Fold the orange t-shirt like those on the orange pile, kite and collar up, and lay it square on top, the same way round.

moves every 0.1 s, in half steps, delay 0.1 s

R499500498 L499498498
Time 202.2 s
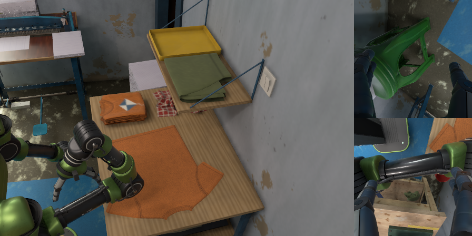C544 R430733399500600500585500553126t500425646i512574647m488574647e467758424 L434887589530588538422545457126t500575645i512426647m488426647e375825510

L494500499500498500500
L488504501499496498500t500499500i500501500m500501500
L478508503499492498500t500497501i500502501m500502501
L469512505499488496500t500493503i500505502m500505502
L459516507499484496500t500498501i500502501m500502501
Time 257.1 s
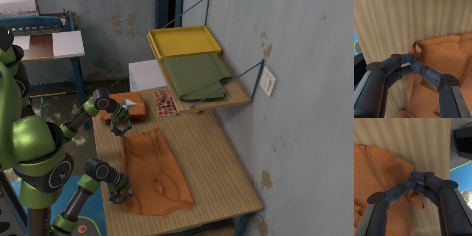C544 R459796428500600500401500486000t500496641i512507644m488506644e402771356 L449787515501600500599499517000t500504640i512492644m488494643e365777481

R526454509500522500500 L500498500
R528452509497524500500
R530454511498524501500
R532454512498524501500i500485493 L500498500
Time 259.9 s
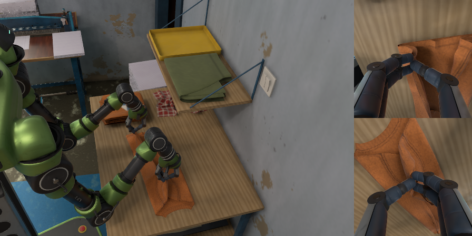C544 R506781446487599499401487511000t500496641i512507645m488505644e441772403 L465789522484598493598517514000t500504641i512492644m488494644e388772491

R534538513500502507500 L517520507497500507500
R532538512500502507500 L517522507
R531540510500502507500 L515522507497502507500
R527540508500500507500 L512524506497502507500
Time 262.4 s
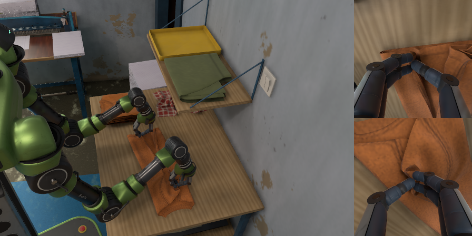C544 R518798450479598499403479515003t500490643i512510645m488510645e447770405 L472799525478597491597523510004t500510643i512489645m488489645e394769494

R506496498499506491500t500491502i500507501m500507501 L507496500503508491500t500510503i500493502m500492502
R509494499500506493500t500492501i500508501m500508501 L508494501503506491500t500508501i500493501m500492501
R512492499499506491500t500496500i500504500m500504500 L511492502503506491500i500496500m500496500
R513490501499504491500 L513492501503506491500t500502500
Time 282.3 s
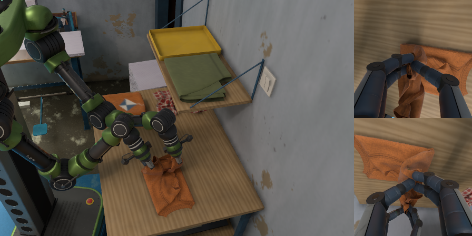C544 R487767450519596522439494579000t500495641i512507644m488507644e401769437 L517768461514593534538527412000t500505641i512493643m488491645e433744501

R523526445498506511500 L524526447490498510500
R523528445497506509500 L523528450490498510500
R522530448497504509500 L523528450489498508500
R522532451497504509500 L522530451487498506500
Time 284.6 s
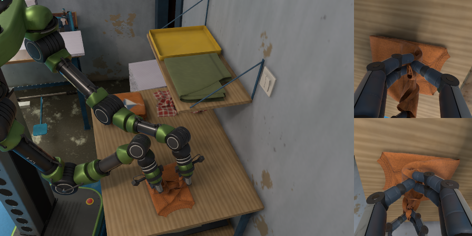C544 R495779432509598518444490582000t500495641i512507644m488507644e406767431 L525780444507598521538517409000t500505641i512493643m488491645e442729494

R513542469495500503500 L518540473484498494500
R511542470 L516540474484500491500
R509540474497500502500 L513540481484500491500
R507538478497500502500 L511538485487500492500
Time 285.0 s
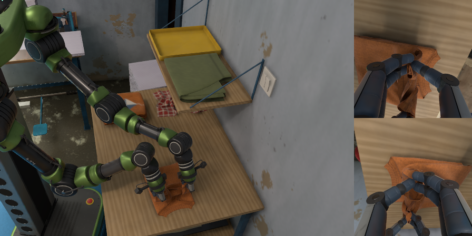C544 R497787426507598516444491582000t500495641i512507644m488507644e406767430 L529787439510599512539507408000t500505641i512493643m488491645e443727494

R506534484 L508536487487498492500
R505532487496500501500 L506532491490498492500
R503528491 L504526492490498492500
R503522493 L502522496491500494500
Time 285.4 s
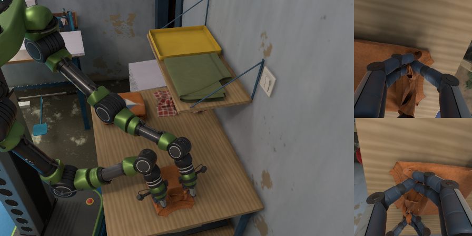C544 R498792424506599515444491583000t500495641i512507644m488507644e405767429 L531792437513599507540501408000t500505641i512493643m488491645e443728495

R502518496 L500516497492500496500
R500512497 L499512498
R500508500 L500506500496500498500
hold
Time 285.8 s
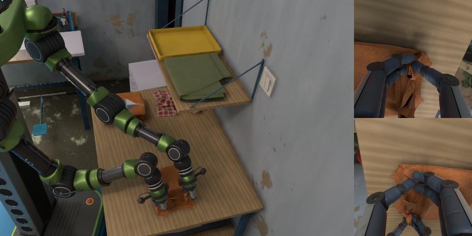C544 R499795423506599514444492583000t500495641i512507644m488507644e405768429 L531795436515599503540497408000t500505641i512493643m488491645e442729495

L498500501
R498498501498500501500
R498498501
hold
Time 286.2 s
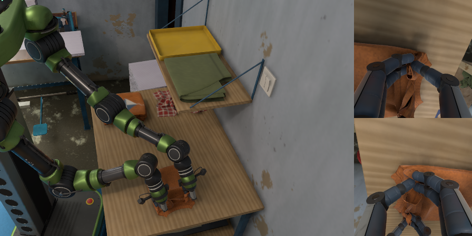C544 R499795423506599514444492583000t500495641i512507644m488507644e405768429 L532795436516599502540496408000t500505641i512493643m488491645e442729495

hold
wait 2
L495496503
hold
L495498503
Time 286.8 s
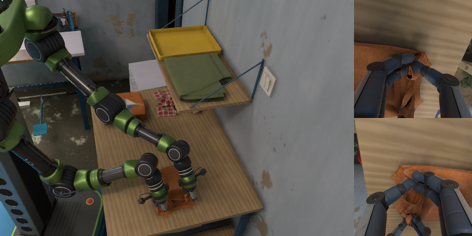C544 R499795423506599513444492583000t500495641i512507644m488507644e405768429 L531795436516599502540496408000t500505641i512493643m488491645e442729495

hold
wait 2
R502498496499500498500 L498496497
R506498491498500497500t500509495i500491496m500491496 L501496492497500500500t500490495i500508497m500511495
R506498488496500498500t500497501i500501500m500501500 L502494489494500499500t500502501i500498501m500501499
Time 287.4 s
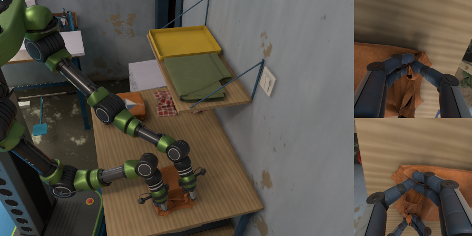C544 R499795423506599513444492583000t500495641i512507644m488507644e405768429 L531795435516599502540496408000t500505641i512493643m488491645e442728495

R504496492496500498500t500488504i500509502m500509502 L501494492t500512504i500491503m500493502
R503496493495500496500t500483505i500513503m500514503 L501496494494500499500t500517505i500487503m500489502
R503494493495500496500t500488504i500510502m500510502 L501494494494500499500i500491502m500491502
R503494491495502496500t500491501i500509501m500509501 L501492492494500499500t500510501i500491501m500491501
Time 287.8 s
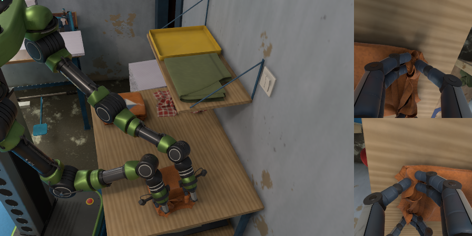C544 R501795421507599511444495583016t500482645i512516646m488516646e405768429 L532795433516599500540493408017t500518645i512484646m488484646e443727495

R506494488495502496500 L502492489494500499500t500504500
R505494487495502496500t500497500 L504492488
R505492487493500497500 L504490488494502499500
R504490488 L502490489494502499500
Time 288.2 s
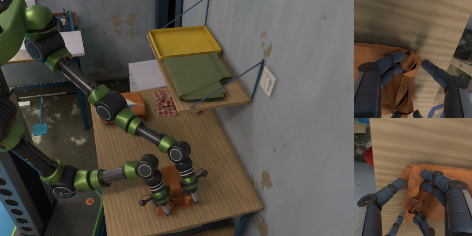C544 R502794418509599508445499583029t500476645i512522647m488522647e405767428 L533794431516599497540491409029t500524646i512477647m488477647e445722493

R504488488495500496500 L500486490
R504486488495500496500 L500484490494500499500
R502482489495500496500 L500480490494500499500
R501478492495500496500 L500476493494500499500
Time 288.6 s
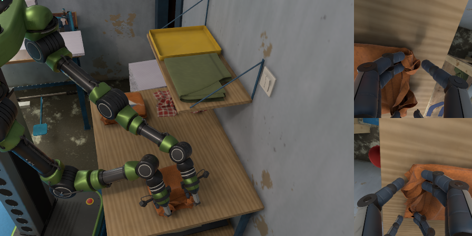C544 R503793416511599506445501583029t500476645i512523647m488523647e405767428 L534792429517598494539488409029t500524646i512477647m488477647e446719492

R501474492 L498474497494500499500
R501472494496502498500 L496470498494500499500
R500472497494502499500 L496472501494500499500
R498474501 L497474502
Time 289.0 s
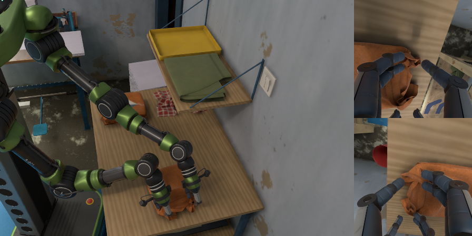C544 R503789415512599503445504584029t500476645i512523647m488523647e407767428 L535788427517598491539485409029t500524646i512477647m488477647e445722493

R497478502497500500500 L497476502
R497484502
hold
hold
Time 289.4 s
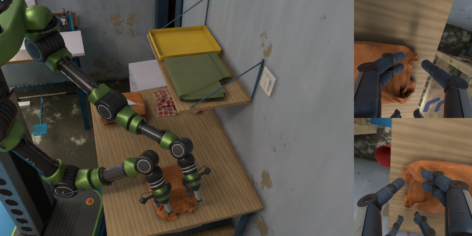C544 R503786415513599502445505584029t500476645i512523647m488523647e407766428 L535786427517598490539484409029t500524646i512477647m488477647e445723494

hold
R498498501
hold
Rt500498500i500502500m500502500 Lt500502500i500499500m500499500
R496498505499500498500 L493496507499500498500i500498500
R492498510t500498500i500502500m500502500 L490496514
R489498520498500497500t500497500i500503500m500503500 L486498522498502497500t500503500i500497500m500497500
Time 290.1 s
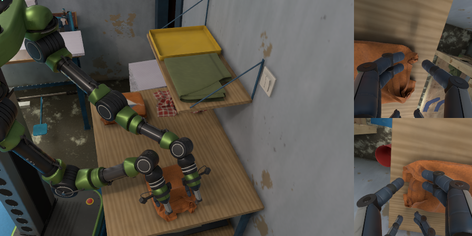C544 R503786415513599502445506584032t500474646i512524647m488524647e407766429 L535786428517598490539484409032t500525646i512476647m488476647e444725494

R485498528497502495500 L482500530498502494500t500501500i500499500m500498500
R479500537495502493500t500497500i500503500m500504500 L478500538497502492500t500504500i500496500m500496500
R477500543494502492500 L473500546497502492500
R474500547496502491500i500502500 L471500552497502492500
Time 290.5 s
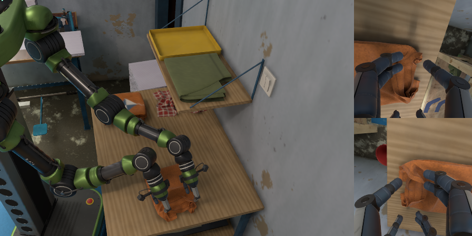C544 R501786419515599500446509584038t500472646i512527647m488527647e403768431 L532786432520597489537482409038t500528646i512473647m488473647e439737499

R475500552496502491500t500499500 L470500555497502492500m500499499
R475500552496502491500 L470500555496502491500
R473502553494504492500 L472500554496502491500
R475502554494502492500 L472502554496504491500
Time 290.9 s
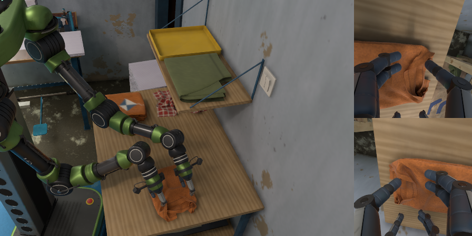C544 R497786427521598497448514584041t500470646i512529647m488529647e398770433 L528786441525596486535478409041t500530646i512471647m488472646e432748506

R475502554494502492500 L473502556497504492500
R476500553494502492500 L473502556495504496500
R476500556494504495500 L473502556494502499500
R477502558494504499500 L474502557494502502500
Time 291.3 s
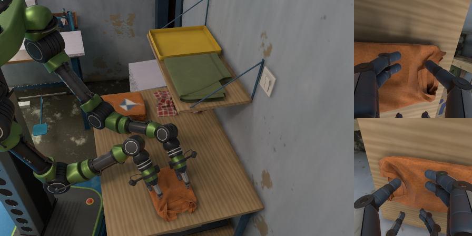C544 R493787436525597493450519584041t500470646i512529647m488529647e394772436 L524786449528594483533474409041t500530646i512471647m488472646e426756512

R476502560494504502500 L475502559493502505500
R476502560494504502500 L478502559493504505500
R478502559494504502500 L479500561492504506500
R480502558494504502500 L480502558493504505500
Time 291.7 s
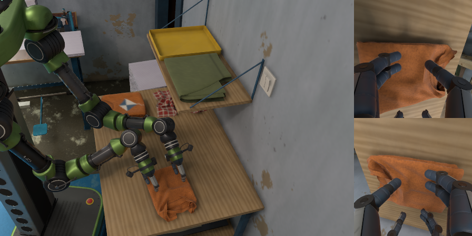C544 R490787444525596489452522585041t500470646i512529647m488529647e393772439 L520787457526594480532472410041t500530646i512471647m488472646e422760518

R483502556494504502500 L483502556495502506500
R483504553493504505500 L485506552494502509500
R487508551494504509500 L487506548494504512500
R490510548494506512500 L489512547496504515500
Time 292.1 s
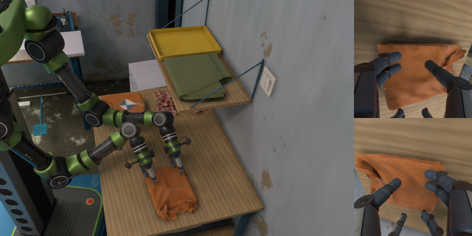C544 R487788453523596485453524585041t500470646i512529647m488529647e394771443 L518787466522594476532470410041t500530646i512471647m488472646e420762523

R494514543495506513500 L491512543496504515500
R496514539495506513500 L493514539496502515500
R496516532496504512500 L493514532496502515500
R497512527497504509500 L496512525496502512500
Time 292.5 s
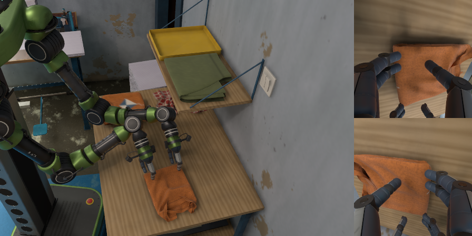C544 R486790460515597481454524586041t500470646i512529647m488529647e398768447 L517790473514595473532470410041t500530646i512471647m488472646e422762526

R498510518497502507500 L495510518
R498506511 L498506511499502506500
hold
hold
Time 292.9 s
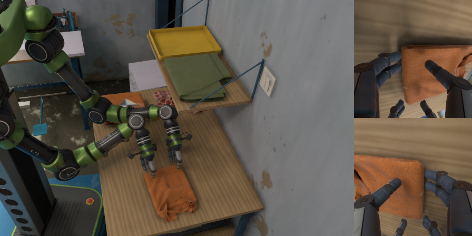C544 R486792463511597480454523586041t500470646i512529647m488529647e400767449 L516792476509595472533470410041t500530646i512471647m488472646e423762527

L497498500
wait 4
R499498498 L498500497
R498498497 L499500496
hold
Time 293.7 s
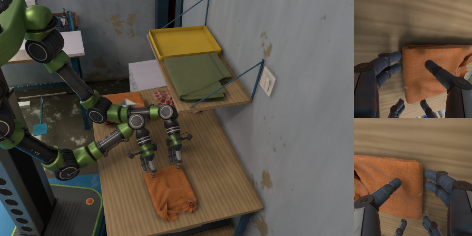C544 R486792463511597480454523586041t500470646i512529647m488529647e400767449 L516792476509595472533470410041t500530646i512471647m488472646e423762527

L499498498
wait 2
R497502500 L497502500
R499510498 L496510498
R499518498 L498520497
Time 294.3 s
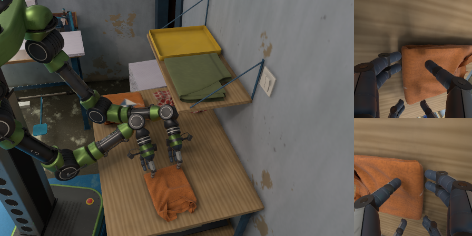C544 R486792462511597480454523586041t500470646i512529647m488529647e400768449 L516792476509595472533470410041t500530646i512471647m488472646e423762527

R498522497 L497526495
R498524497501500502500 L497528495
R498524497 L497526495
R498526497 L495526496
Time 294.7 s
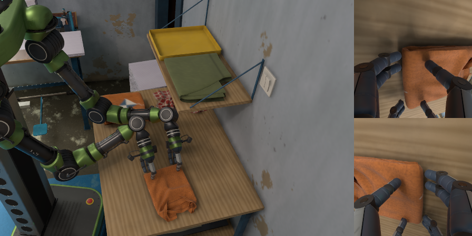C544 R486796462511597480454523586041t500470646i512529647m488529647e399768448 L516797475509595472533470410041t500530646i512471647m488472646e422762526

R496524498 L495528496
R496522498 L495526496
R497514500 L498520497
Li500499500
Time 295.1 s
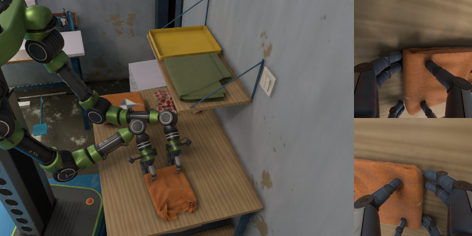C544 R486800462511597480454523586041t500470646i512529647m488529647e398768447 L516800475509595472533470410040t500530646i512473646m488472646e421762526

L498512497500500500500m500499501
R502502499 L498508497i500497501
R500502497 Lm500498502
R500502497 Li500496502m500497502
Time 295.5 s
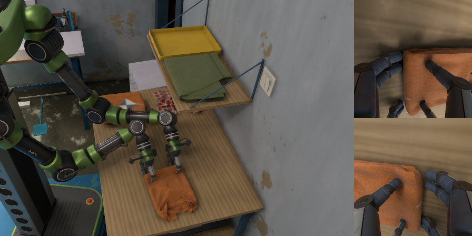C544 R486800462511597480454523586041t500470646i512528647m488529647e398768447 L516800475509596472533471410040t500530646i512473646m488473646e421762526

L497506500
R500504497
hold
Li500496501m500497501
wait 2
Rt500502500i500499500m500499500 Lt500497499i500500501m500500501
R499504496t500506499i500496500m500496500 L498508497t500494499i500503500m500503500
R501504494t500511497i500492498m500492498 L498510494t500490498i500506499m500507499
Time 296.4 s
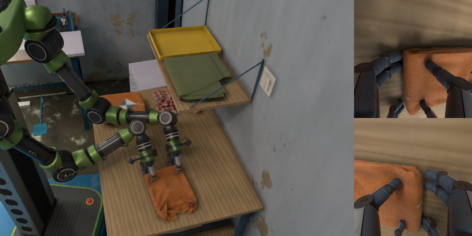C544 R486800462511597480454522586038t500472645i512528646m488528646e398768447 L516799475509596472533471410037t500528645i512474646m488473646e421762526

Rt500517495i500487497m500487497 L500508493t500485495i500511497m500511497
R503502493t500516495i500487497m500487497 L500506493t500480493i500516496m500516496
R501500494t500514495i500488497m500488497 L498502494t500486495i500512497m500512497
R500502493t500509497 L499500496t500492498i500508499m500508499
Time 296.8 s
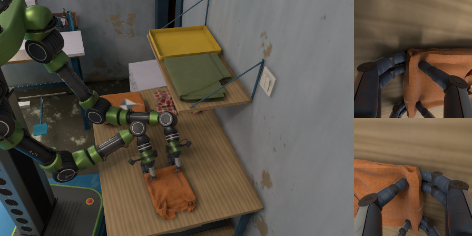C544 R487801461511597480454522586012t500486641i512516644m488516644e398768447 L516801474509596472533471410010t500512641i512485643m488486643e422762526

Rt500505500i500495500m500495500 L499502496t500496500i500504500m500504500
R501502494t500503501 L501504494t500498501i500503501m500502501
R501502494t500502500m500497500 L501508492t500498501i500502501
R503504493t500505499i500494499m500495499 L501510492t500496500i500504500m500503500
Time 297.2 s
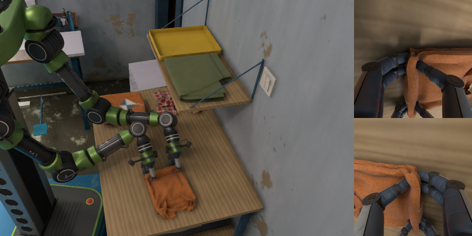C544 R487801460511597480454523586009t500488642i512514645m488514645e398768447 L516801473509595472533470410008t500512643i512487645m488487645e422762526

R501504492t500504499 L501510492t500497500
Rt500508498i500492498m500492498 Lt500493498i500506498m500505499
R500504493t500510496i500490496m500491497 L500508493
R501504494t500515493i500486494m500487495 L500508493t500489495i500509497m500509497
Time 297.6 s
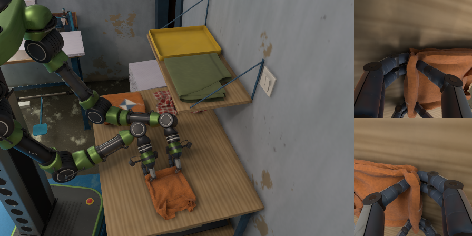C544 R487801460511597480454523586006t500489642i512513645m488513645e398768447 L517801472510595472533470410006t500512643i512488645m488488645e422762525

R503504493t500518491i500483493m500484494 L500508493t500481491i500516494m500515494
R503504493m500484493 L500506493t500481490i500516493m500516493
Lt500481490
Rt500517491m500484493 L498506494
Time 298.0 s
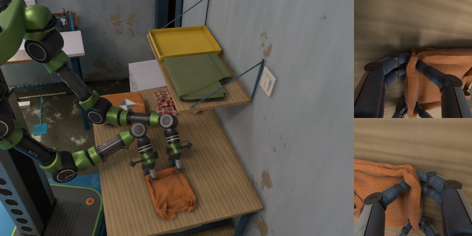C544 R488801459511597480454523586003t500491642i512511645m488512645e399768446 L517801472510595472533470410005t500511642i512489645m488489644e423761525

R499504496
hold
hold
hold
hold
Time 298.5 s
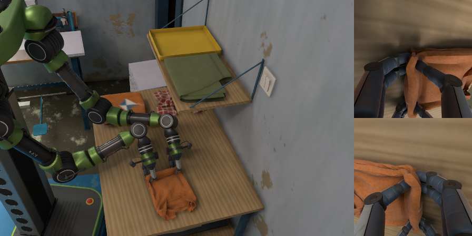C544 R488801459511597480454523586003t500491642i512511645m488512645e399768446 L517801471510595472533470410004t500510642i512489645m488489644e423761525

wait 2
R495500496 L498504497501498502500
R494498495 L496502498503498500500
R491496494501498502500 L493498497
R491492494 L492494499503496500500
R488488494503496500500 L487490499504496502500
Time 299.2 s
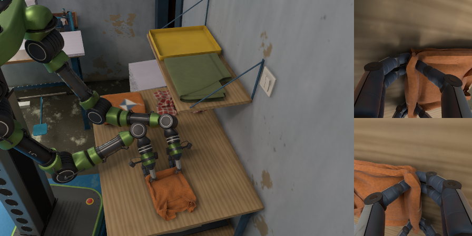C544 R487800458511598481453522586002t500491642i512510644m488511644e398769446 L516801471510596473534471411004t500510642i512489644m488489644e422762525

R487484495502494499500 L486486500504494502500
R485482496502492499500 L482482503506494501500
R483478497500492500500 L481478504506492501500
R483474497501492502500 L479472505506490501500
